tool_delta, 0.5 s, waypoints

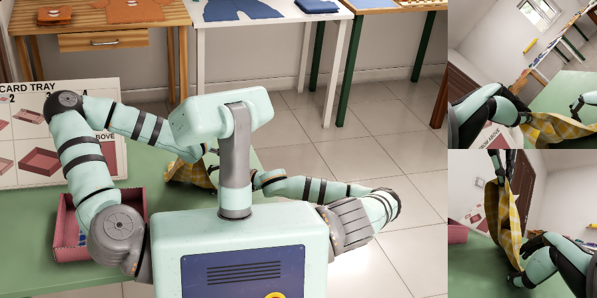R -14 950 1184, -75 66 0, -41 -46 79, 36, tips 13 15 104, 18 64 105, 3 64 106. L -68 800 1155, -7 91 40, 15 41 -90, 0, tips 12 -33 105, 17 -41 105, 3 -40 106. Base. Camera 972, 2 57 82, 100 -3 0

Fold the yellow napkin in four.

R500500499500500500483t499508501i500491500m500489500 L500501499502500499500t502485495i500509496m501506497 B500500500
